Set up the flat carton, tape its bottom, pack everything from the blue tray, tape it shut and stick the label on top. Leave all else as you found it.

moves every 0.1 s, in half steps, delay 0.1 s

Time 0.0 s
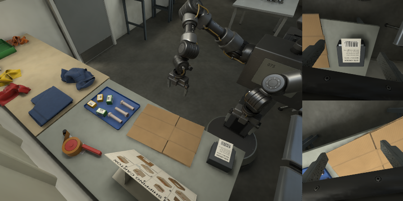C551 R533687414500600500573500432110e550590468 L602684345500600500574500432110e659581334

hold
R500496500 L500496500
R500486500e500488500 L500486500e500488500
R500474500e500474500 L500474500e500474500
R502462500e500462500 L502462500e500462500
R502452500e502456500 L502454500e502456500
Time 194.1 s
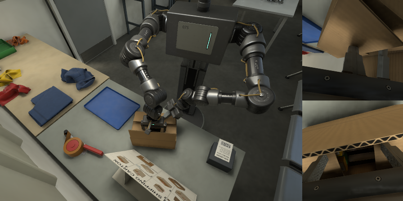C551 R494710357500600500401500513110e472611406 L507703372431570480527500404000e609638351

L504526484500480498500
L503518490
L503512492
hold
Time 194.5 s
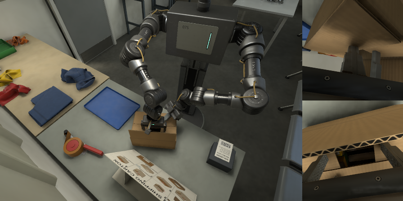C551 R494710357500600500401500513110e472611406 L507707370434570472539500408000e607642353

hold
hold
R500462496490500501500
R501418494480500502500
R497392490474500503500
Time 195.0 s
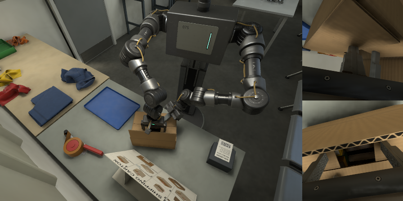C551 R494708357499600498401500513110e471609407 L507707369434570472539500408000e607642353

R496400485475500503500
R492418465475500503500
R486442440475500503500e497464510
R483470418475500503500e510488497
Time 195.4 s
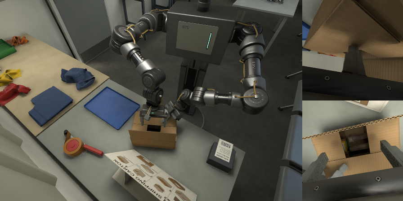C551 R494687353497598479401500513110e462595413 L507706370434570472539500408000e607643353

R481494412475500503500e515510490
R488536459484500502500
R498566518492500501500
R504564555 L500514502
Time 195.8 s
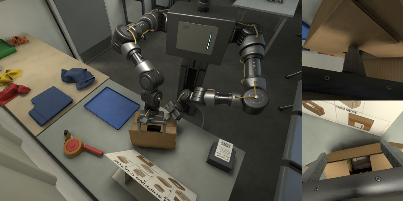C551 R491685339495593464401500513110e464596412 L507707369434570472539500408000e607643353

R505546563
R508544561
R506556553
R503562543
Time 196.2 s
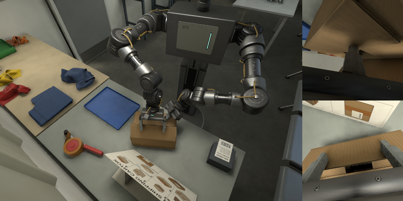C551 R493696351495592462401500513110e457602415 L507707369434570472539500408000e607643353

R502566534
R502556522
R501544512
Re504508496
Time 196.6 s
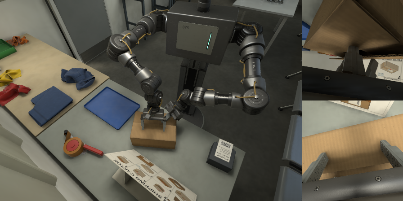C551 R493705356495592462401500513110e456608415 L507707369434570472539500408000e607643353

R500512504
hold
hold
R497472492 L512484505e495478493
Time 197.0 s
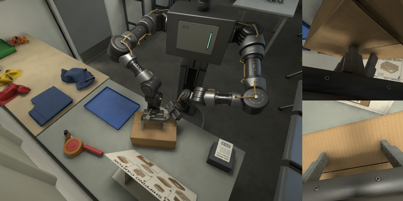C551 R493707357495592462401500513110e456608414 L507707369434570472539500408000e607643353

R496436481 L521454512
R495412473 L522428516
R494412477 L526424519
R483420488500506496500 L524424517e483426490
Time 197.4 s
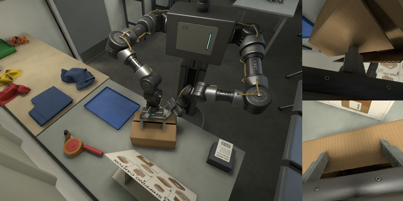C551 R492695353495593463401500513110e456598415 L511697372434570473539500408000e606633350

R465438504499514492494 L519430512498502498500
R432466531500526484500 L510444505491508491500
R406488554501536474489e409496577 L500460498482518482500
R390498571503544470500e397508596 L497472494471528475500
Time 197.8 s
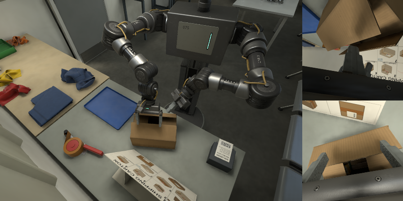C551 R486684354497593463403506522104e450593421 L515685374435571472536497407000e603622349

R389500575503544470495e402514604 L497480492465534470500
R393500575503544470500 L499486492463536468500
R394500573505544472495 L499488490465536466500
R394502571507544473500 L499488490467538466500
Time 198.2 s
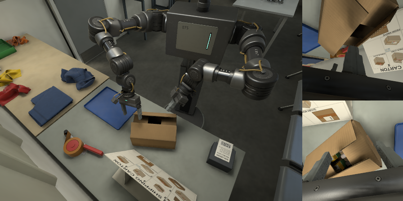C551 R463683368506593464418525551094e429596442 L514680372444577469512471405000e595609351

R392500571507544473495 L497488488470540465500
R392500573509544473500e459512598 L495490487470540465500
R394500573509544473495e468510589 L493490487472540465500e465448524
R394500571511544473500e477512580 L496488485474542465500e465448526
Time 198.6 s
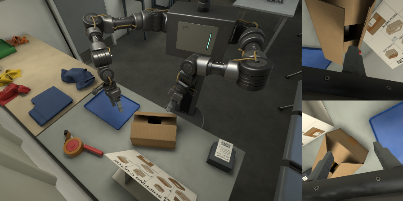C551 R437683385514593467448536578079e415600468 L513678370456583466471451418000e585598356

R394500571511542473495e482514571 L496486485476542465500e471454525
R392500571513544473500e488512557 L495488487478544463500e469450531
R396502569513544473496e492510541 L496490485480544464500e466444537
R400508568515544473500 L496488485480544464500
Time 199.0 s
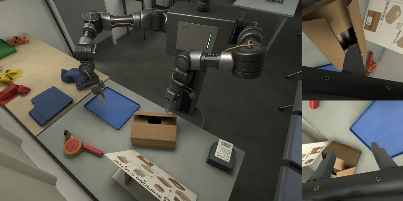C551 R417683397521592469477536591074e413602478 L512675367466587464440450437000e580590360

R409516563515542475495 L495488487482544464500
R418532556517542476500 L495488487484544462500
R424548550519542476495 L496488485486544462500
R435574543519542476500 L496488485488546462500
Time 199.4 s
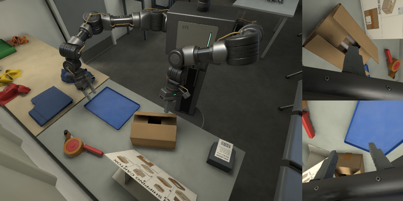C551 R398687410529591471513527595065e412606481 L511673364478590461413464467000e574582367

R446598536519542476495 L496488485490546461500
R456616532521542476500e528596406 L496488485490546461500
R463614522520540478500e542618404 L495488489492544465500
R479574512513526487500e534590441 L497492492496528477500
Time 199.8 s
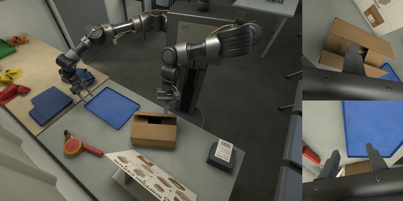C551 R385708419538589474548505588055e418626461 L510670361492591460400493504000e566578374

R493530505
hold
L506498503498500500500
hold
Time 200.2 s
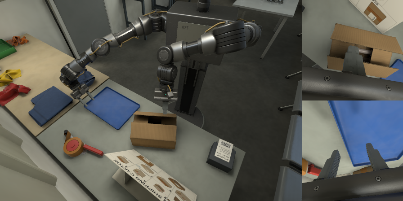C551 R383715420540588474555500584055e420631458 L510670360495591460401500513000e565577375

L498500498500500500500
L498500498
hold
hold
